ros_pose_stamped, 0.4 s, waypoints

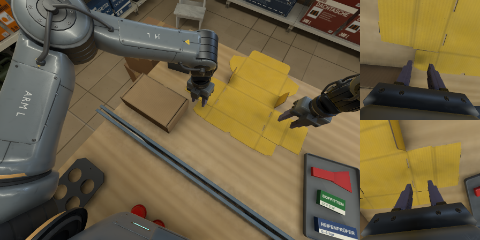R 542 -311 951, 3 6 -100, -24 -97 -7, 40. L 530 44 915, -3 -10 -99, -26 -96 11, 40. Base. Camera 212 19 1467, 34 12 -93, 34 -94 0
right_pose: {position: {x: 0.5416, y: -0.3107, z: 0.9508}, orientation: {x: -0.992, y: 0.124, z: -0.009, w: 0.032}}
right_gripper: {position: 0.0403}
left_pose: {position: {x: 0.5295, y: 0.0437, z: 0.9147}, orientation: {x: 0.990, y: -0.129, z: -0.008, w: 0.053}}
left_gripper: {position: 0.0400}
base: {forward: 0.0000, left: 0.0000, turn_left: 0.000}

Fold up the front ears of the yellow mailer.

right_pose: {position: {x: 0.4524, y: -0.3109, z: 0.9259}, orientation: {x: -0.991, y: 0.125, z: -0.007, w: 0.050}}
left_pose: {position: {x: 0.5298, y: 0.0433, z: 0.9028}, orientation: {x: 0.990, y: -0.129, z: -0.008, w: 0.052}}
base: {forward: 0.0001, left: -0.0001, turn_left: 0.000}
